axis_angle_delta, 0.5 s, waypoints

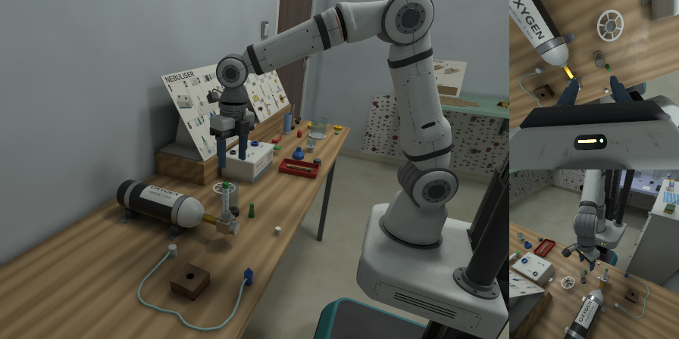R 535 175 193, 0 -1 -100, -34 -94 0, 60. Camera 191 828 532, 35 -82 -45, -91 -41 4

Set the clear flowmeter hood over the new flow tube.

position: 0.8 -2.2 -6.1; rotation: -0.01 0.01 1.00 22.6
